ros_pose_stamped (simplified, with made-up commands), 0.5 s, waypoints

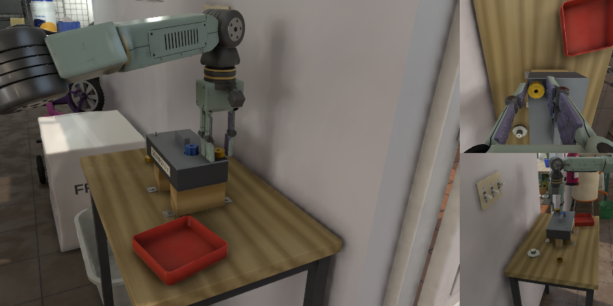R 752 -269 920, 0 0 -100, -96 26 0, 35. Camera 263 -825 1214, 63 67 -38, 74 -67 3
pose: {position: {x: 0.7524, y: -0.2685, z: 0.9198}, orientation: {x: 0.607, y: -0.795, z: 0.000, w: 0.001}}
gripper: {position: 0.0352}

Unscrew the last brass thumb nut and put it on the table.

pose: {position: {x: 0.7520, y: -0.2689, z: 0.9195}, orientation: {x: 0.371, y: -0.929, z: 0.000, w: 0.001}}
gripper: {position: 0.0222}
